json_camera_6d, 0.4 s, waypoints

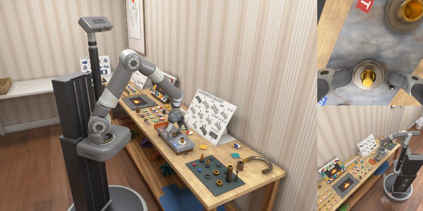R 111 195 1479, 0 92 39, 64 -30 70, 53, tips 0 -39 162, 30 110 168, 0 37 164, -30 110 168. Base. Camera 822, -1 -92 -39
{"arm": {"position": [0.111, 0.195, 1.479], "rotation": [-0.764, -0.252, 0.593, 0.645, -0.301, 0.703], "gripper": 0.053, "thumb": [0.000, -0.039, 0.162], "index": [0.030, 0.110, 0.168], "middle": [0.000, 0.037, 0.164], "ring": [-0.030, 0.110, 0.168]}, "base": [0.000, 0.000, 0.000]}

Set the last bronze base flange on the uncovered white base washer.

{"arm": {"position": [0.111, 0.175, 1.471], "rotation": [-0.764, -0.252, 0.593, 0.645, -0.301, 0.703], "gripper": 0.053, "thumb": [0.000, -0.039, 0.162], "index": [0.030, 0.124, 0.158], "middle": [0.000, 0.037, 0.164], "ring": [-0.030, 0.124, 0.157]}, "base": [0.000, 0.000, 0.000]}
